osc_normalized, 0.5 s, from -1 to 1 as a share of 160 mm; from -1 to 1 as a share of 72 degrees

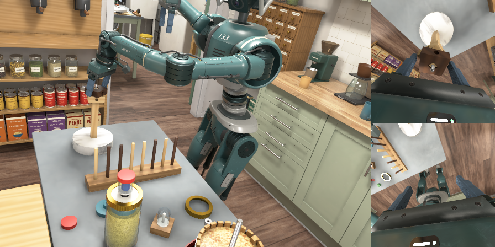R 316 -83 1292, 0 0 -100, 0 -100 0, 110. L 578 15 1049, 19 -15 -97, 65 76 1, 78. Base. Camera 637 1122 1518, -33 -82 -46, -94 29 16

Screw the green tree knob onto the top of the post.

[0.000, 0.000, 0.000, 0.000, 0.000, 0.000, -1.00, -0.072, 0.111, 0.208, -0.016, 0.029, 0.081, -0.43, 0.000, 0.000, 0.000]
